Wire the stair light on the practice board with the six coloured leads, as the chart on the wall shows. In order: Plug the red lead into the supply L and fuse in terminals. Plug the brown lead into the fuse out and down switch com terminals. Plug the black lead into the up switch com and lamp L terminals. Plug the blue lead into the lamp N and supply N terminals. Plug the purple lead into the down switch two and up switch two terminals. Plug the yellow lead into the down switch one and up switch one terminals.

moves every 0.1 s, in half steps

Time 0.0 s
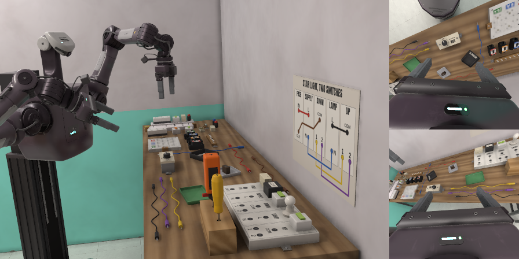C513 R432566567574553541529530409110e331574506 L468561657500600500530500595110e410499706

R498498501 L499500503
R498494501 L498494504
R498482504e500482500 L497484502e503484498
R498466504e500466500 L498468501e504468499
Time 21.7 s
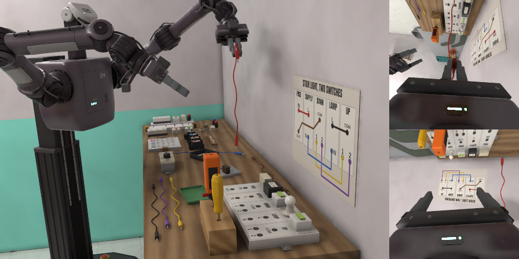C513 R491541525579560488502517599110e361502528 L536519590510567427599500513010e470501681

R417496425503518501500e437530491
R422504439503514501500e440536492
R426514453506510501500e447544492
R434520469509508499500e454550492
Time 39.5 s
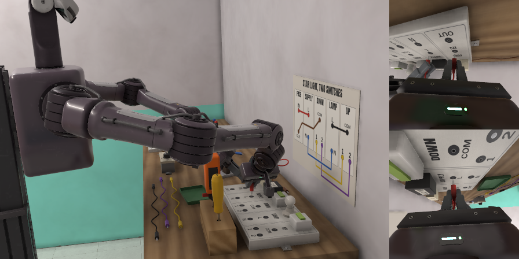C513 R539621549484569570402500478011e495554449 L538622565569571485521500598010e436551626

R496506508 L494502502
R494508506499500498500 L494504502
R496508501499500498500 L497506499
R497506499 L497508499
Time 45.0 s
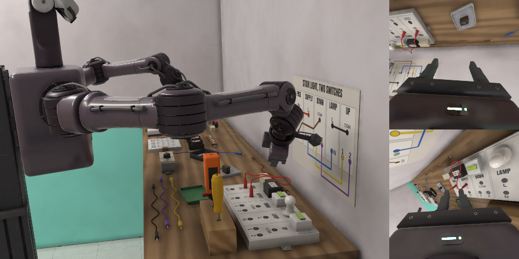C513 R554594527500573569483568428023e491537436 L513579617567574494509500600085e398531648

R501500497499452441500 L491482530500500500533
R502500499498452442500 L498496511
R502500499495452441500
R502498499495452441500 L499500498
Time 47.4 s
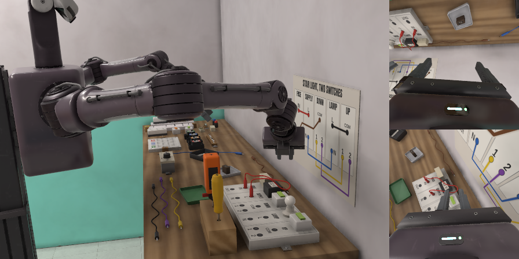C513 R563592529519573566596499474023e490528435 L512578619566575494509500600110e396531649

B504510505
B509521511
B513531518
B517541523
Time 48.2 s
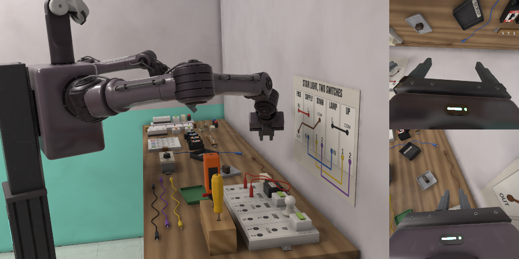C513 R558592590510573568599499487023e497528482 L496578672567575503496500600110e378531683

B524559532
B523556531
B521551528
B518544524
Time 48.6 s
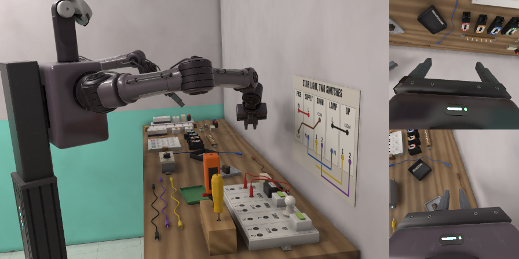C513 R550592632504573568600499496023e499528519 L480578708566575508487501599110e362531708

L500496493 B514536520
B511527515
B507516509
B503506503
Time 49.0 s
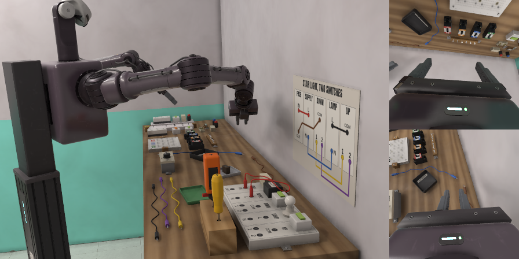C513 R545592649501573568600499500023e499528538 L472578723566574511483501599110e353531720

hold
hold
hold
hold
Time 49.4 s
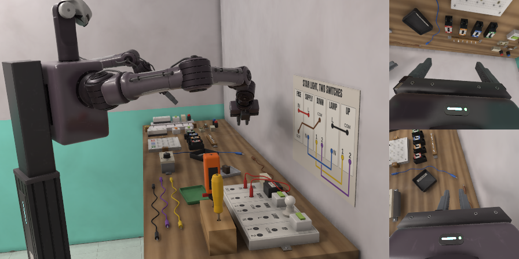C513 R546592647501573569600499499023e499528538 L473578721566575511483500599110e353531720

hold
hold
hold
hold
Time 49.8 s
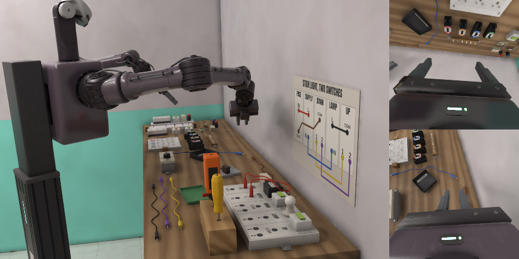C513 R545592648501573569600499499023e499529539 L473578722566575511483500599110e353531720

hold
R500506500
R506520501
R517548501501500502500
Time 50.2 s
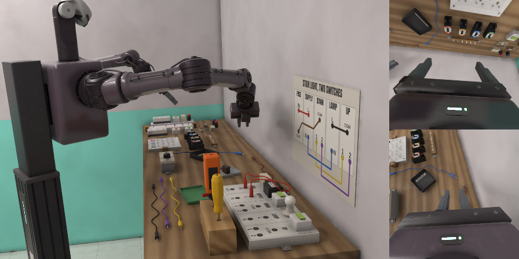C513 R547596648501573569600499499023e499529539 L473578722566575511483500599110e353531720

R528574503
R537596505501498502500
R539602505
R535594503
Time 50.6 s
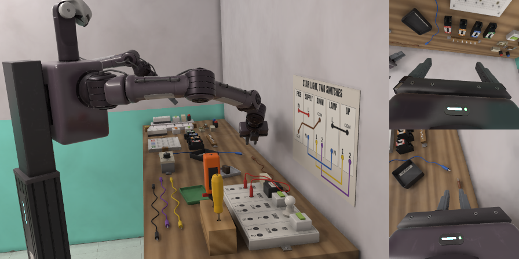C513 R555617649499572569600501501023e501538549 L473578722566575511483500599110e353531720

R530574502
R517546501
R507518500
R502502499
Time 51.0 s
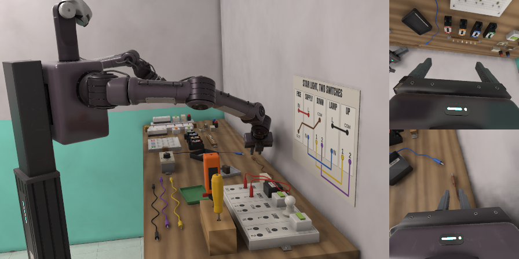C513 R559626650499572569600500501023e502545555 L473578722566575511483500599110e353531720

hold
hold
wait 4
R498502504
R498506511
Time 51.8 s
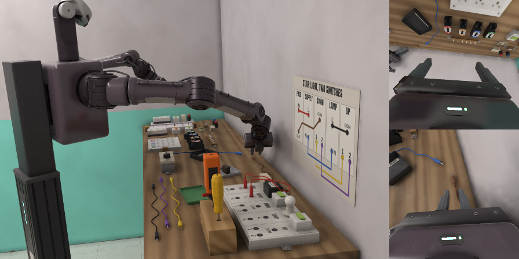C513 R559626650500572569600500500023e502545556 L473578722566575511483500599110e353531720

R496514527
R498522540
R496528545
R497528543
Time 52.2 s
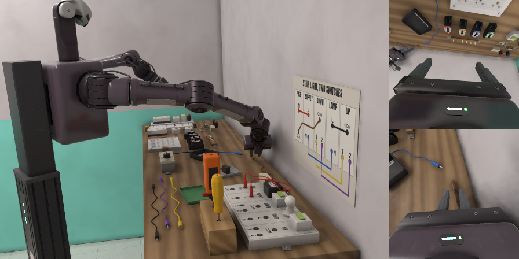C513 R559630657499572569600500501023e501550565 L473578722566575511483500599110e353531720

R499524534
R497518524
R496512512
hold
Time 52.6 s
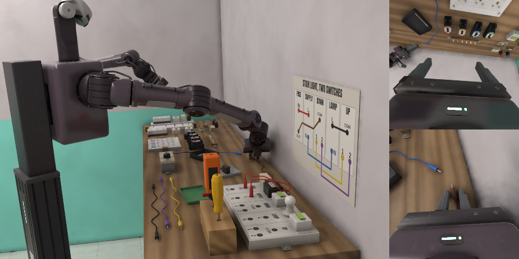C513 R559636664499572569600500500023e498554574 L473578722566575511483500599110e353531720

hold
R498498497502500499477
hold
hold
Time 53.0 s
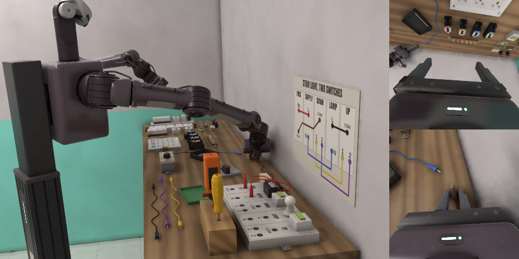C513 R559636664500572570600500500017e498555574 L473578722566575511483500599110e353531720

R496498498
hold
hold
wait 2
R496490498
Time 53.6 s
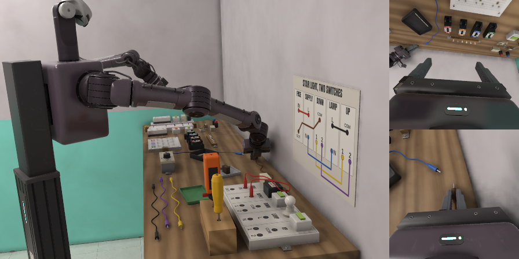C513 R559636664500572570600500500010e498555573 L473578722566575511483500599110e353531720

R496476498
R498446497
R496416493
R487390484
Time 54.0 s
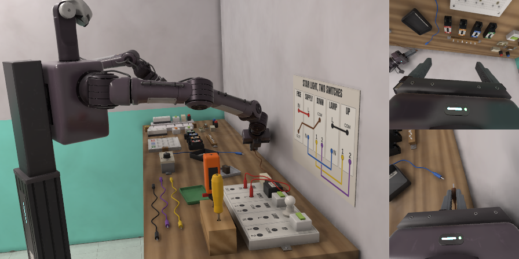C513 R559623664500572570600499500011e501547568 L473578722566575511483500599110e353531720

R482374476
R477372469
R474380464
R474384464
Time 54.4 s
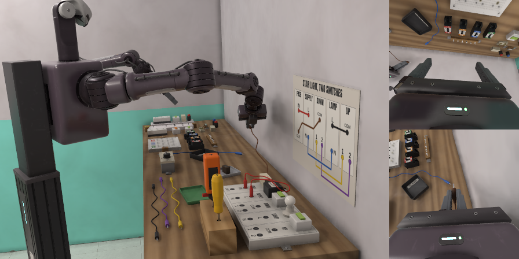C513 R554596657501572570600499500011e501532553 L473578722566574511483500599110e353531720

R474384464499500503500
R473382463499506510500
R471384464500516519500
R471384464500530533500e485460474
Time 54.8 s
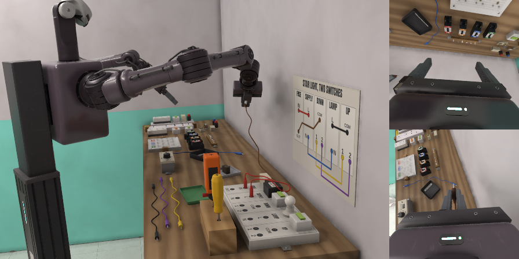C513 R549571649500571570599509491011e498523542 L473578722566575511483500599110e353531720

R472386465499542546500
R476402470499548553500
R482422476500552555500
R488452486499552556500
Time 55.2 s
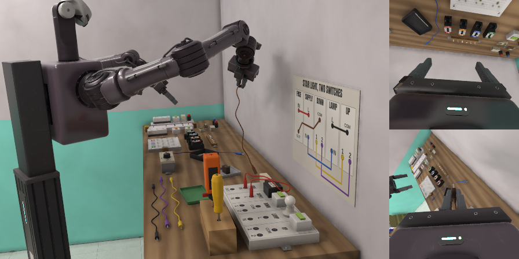C513 R544551643498571571578545457011e496517537 L473578722566575511483500599110e353531720

R490478499499552556500
R482490517499552556500
R472488530499552556500
R456482550499552556500
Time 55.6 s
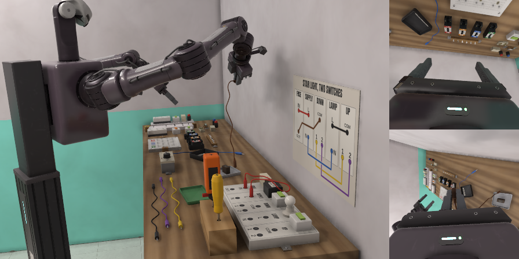C513 R540548648496570571531569434010e497519540 L473578722566575511483500599110e353531720

R444474568499552556500
R435466579496550555500
R431460581496550555500
R431456581497552557500e501484567
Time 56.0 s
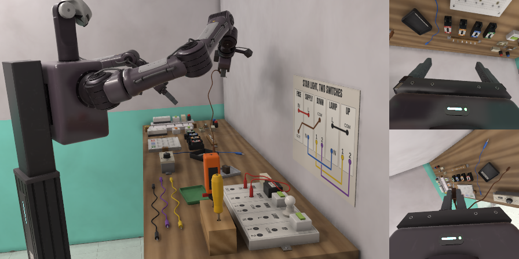C513 R526541666494569572474568432010e498518550 L473578722566575511483500599110e353531720

R435454579497552557500e496482570
R437450575497550557500e492482575 L500496493
R443452569497550557500 L506490484501502497500
R456452553497550557500 L516476466501506494500
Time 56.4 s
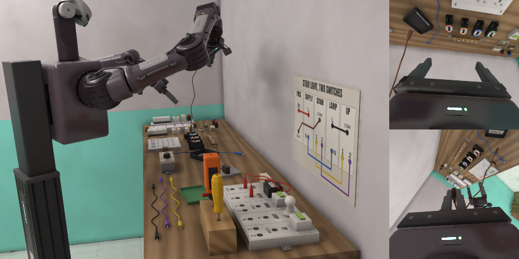C513 R514531682492568573426544450010e497514565 L474577720567574511484500599110e353531720

R469454533495550558500e483478550 L525464447500510493500
R483456514494548557500e480470532 L534452435501512490500
R494458502495544551500e482468519 L538450427502514489500
R498466497496534538500e486476514 L538448427501514487500
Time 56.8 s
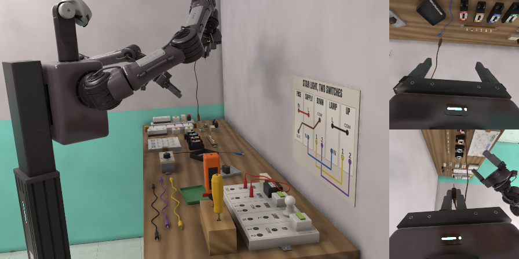C513 R511522686490567573402507479010e493509572 L482567706573568504494500600110e358529720

R498476497498520523500e489482512 L537450425500514488500
R499484498499510510500e493486507 L534452432501512490500
R499490498e493488504 L531458441501510490500
L519472459502508492500
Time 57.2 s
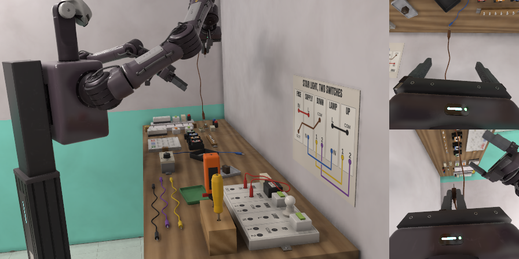C513 R511519686490567573401500486010e492505572 L489558692578563498502500600110e365526719

L507484478
L502492492
hold
hold
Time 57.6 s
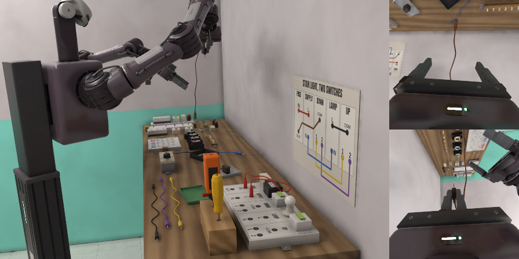C513 R511519686490567573401500486010e492505572 L489556691579562498503500600110e366525719

L499498498
hold
hold
hold
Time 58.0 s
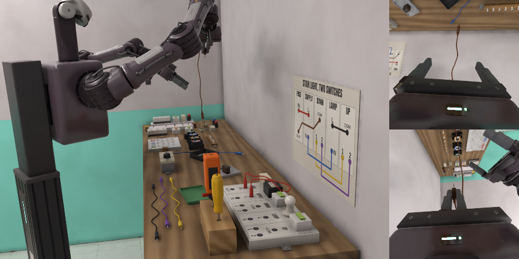C513 R511519686490567573401500486010e492505572 L490556691579562498503500600110e366525719

hold
hold
hold
hold
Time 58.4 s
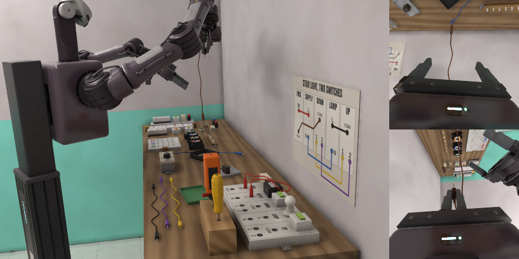C513 R511519686490567573401500486010e492505572 L490556691579562498503500600110e366525719

L506500498
L519500497
L550504496
L578506494499502498460
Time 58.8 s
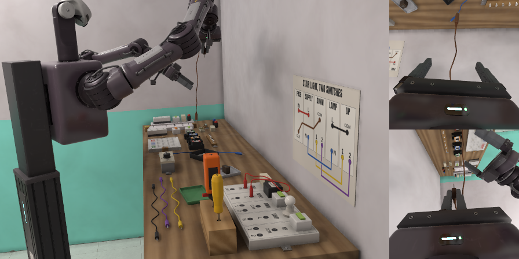C513 R510519686490567573401500486010e492505572 L497557691579562497504500600110e371525718

L594506493499502498460e583492477
L595506495500500500460
L573502498
L542500501
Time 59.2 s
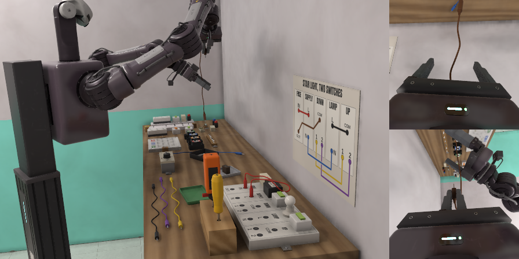C513 R511519686490567573401500486010e492505572 L516559690578562497504500600092e388524713

L516498513501500497460
L502500525501500497460
L497510531498500501460
L494522530498500504460
